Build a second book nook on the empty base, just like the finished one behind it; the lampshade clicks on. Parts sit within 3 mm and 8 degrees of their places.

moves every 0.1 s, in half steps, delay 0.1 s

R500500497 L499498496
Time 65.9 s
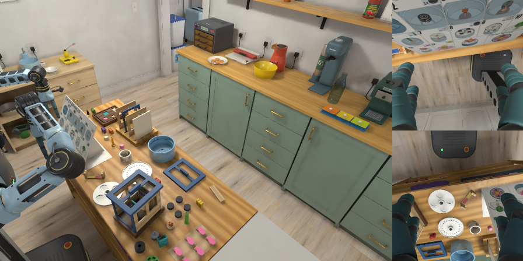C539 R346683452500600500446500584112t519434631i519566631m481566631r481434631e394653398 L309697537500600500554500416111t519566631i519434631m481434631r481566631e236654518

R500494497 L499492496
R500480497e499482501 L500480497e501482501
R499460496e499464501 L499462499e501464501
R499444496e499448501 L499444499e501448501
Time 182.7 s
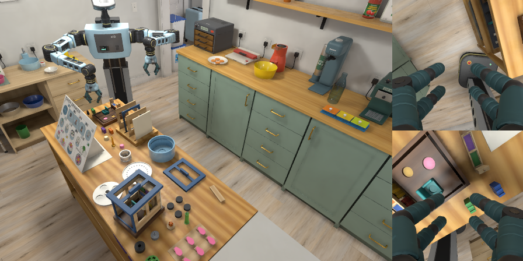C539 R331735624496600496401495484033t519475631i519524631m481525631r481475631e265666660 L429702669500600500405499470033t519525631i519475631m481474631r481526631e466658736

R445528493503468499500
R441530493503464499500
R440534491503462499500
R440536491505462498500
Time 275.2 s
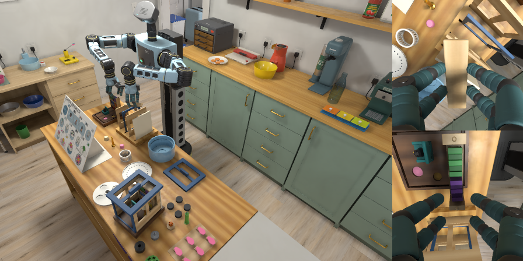C539 R371725628511599492572498569034t519475631i519525631m481525631r481475631e326661698 L414702568500600500509500600025t519519631i519478632m481478631r481519632e490656568

R456460532498452508500t500505499i500494499m500493499r500507499e490478538
R448454540498442508500t500511497i500483495m500483495r500517495e489472548
R444454545498440508500t500496501i500506502m500506502r500494502e490478553
R446460546500446507500
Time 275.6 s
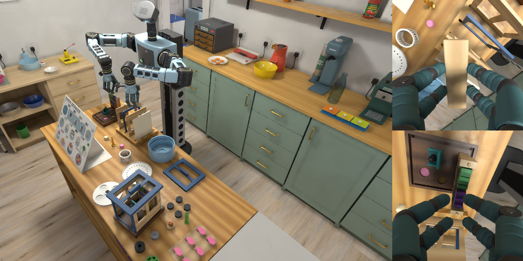C539 R364719633509599493552501586011t519485629i519513628m481512628r481488628e324658703 L414702568500600500509500600025t519519631i519478632m481478631r481519632e490656568

R450466541500456507500t500493502i500510503
R454472539499462506500 L499498506
R458476538501468504500 L487502521500504500500
R461480539501472504500 L473508542500510500500
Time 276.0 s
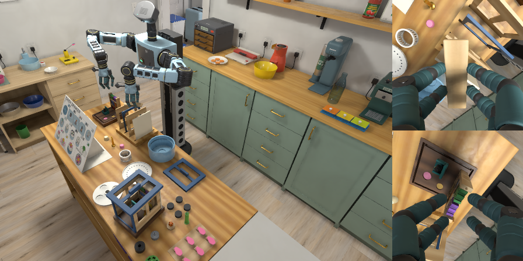C539 R355713640507600495525504597027t519478631i519521631m481521631r481479631e323655714 L414702569500600500509500600025t519519631i519478632m481478631r481519632e489656568

R461482539501476504500 L452516571500518500500
R459484540501476504500 L433522594500524500500
R456482542502474503500 L419526613500530500500
R453482544502474503500 L413528621501534502500e382488493
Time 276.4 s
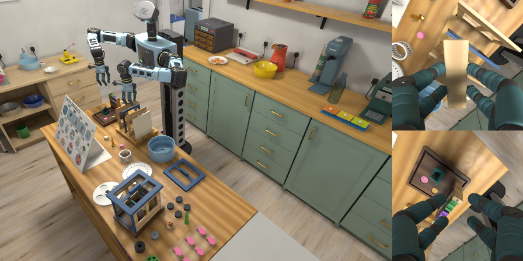C539 R349710645505600496513504599027t519478631i519522631m481521631r481479631e322655720 L406705579501600500519500598025t519519631i519478632m481478631r481519632e482655566

R453482544502474503500 L411530625501540502500e373488501
R453482544499474503500 L412532627501542502500
R456482542499474503500 L412534627501544502500
R458484538499476503500 L411536625501544502500
